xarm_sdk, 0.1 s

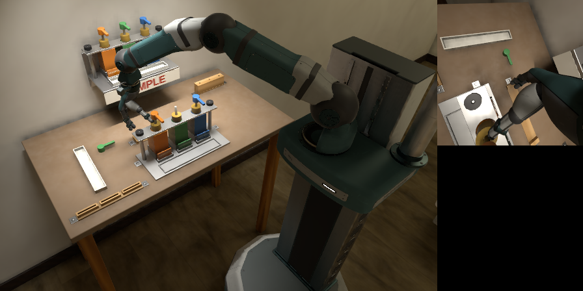R 346 -547 960, -25 51 -83, 36 -74 -56, 96, tips 15 -15 122, 21 106 124, 4 106 125. Base. Camera 709 362 1720, -46 -58 -67, -79 61 2
arm.set_servo_cartesian([345.9, -546.8, 959.9, -145.7, 0.0, 26.1])
arm.set_gripper_position(850)
arm.move_thumb(15.0, -15.2, 121.9)
arm.move_index(21.0, 106.2, 123.9)
arm.move_middle(3.8, 105.8, 125.5)
base.move(0.0, 0.0, 0.0)

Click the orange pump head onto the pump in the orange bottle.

arm.set_servo_cartesian([345.4, -545.6, 948.3, -145.8, -0.2, 26.1])
arm.move_thumb(15.4, -12.8, 123.2)
arm.move_index(21.2, 105.9, 123.9)
arm.move_middle(3.8, 106.0, 125.5)
